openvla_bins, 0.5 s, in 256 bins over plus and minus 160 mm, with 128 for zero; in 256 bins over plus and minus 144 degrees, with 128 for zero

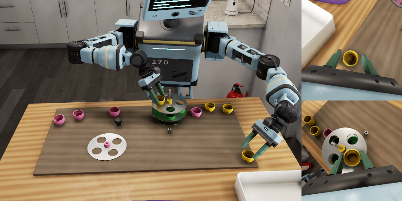R 42 -12 1416, 47 85 23, -55 48 -68, 48. L 398 200 1209, -62 75 22, -38 -53 76, 62. Base. Camera 920, -1 -82 -57

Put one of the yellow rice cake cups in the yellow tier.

125 137 136 124 131 123 105 128 139 136 128 128 128 143 128 128 128
